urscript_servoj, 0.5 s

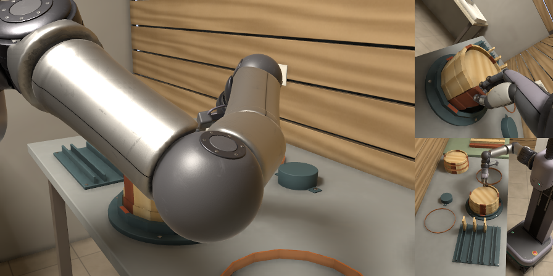R joints 121 132 62 132 -79 -68 -43, 297 -305 119, 7 8 -99, 72 68 10, 4, tips 13 30 105, 20 46 105, 5 47 105, -8 36 47. Torso joints 774. Base. Camera -383 -457 380, 93 21 -29, 22 -98 0
servoj([2.1136, 2.2956, 1.0757, 2.3040, -1.3853, -1.1819, -0.7431])
rq_move(241)
set_thumb([0.013, 0.030, 0.105])
set_index([0.020, 0.046, 0.105])
set_middle([0.005, 0.047, 0.105])
set_ring([-0.008, 0.036, 0.047])
set_torso([0.774])
set_base([0.000, 0.000, 0.0000])

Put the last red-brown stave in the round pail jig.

servoj([2.1033, 2.2661, 1.0712, 2.3166, -1.4172, -1.1771, -0.7024])
rq_move(255)
set_thumb([0.015, 0.040, 0.101])
set_index([0.018, 0.040, 0.103])
set_middle([0.005, 0.042, 0.102])
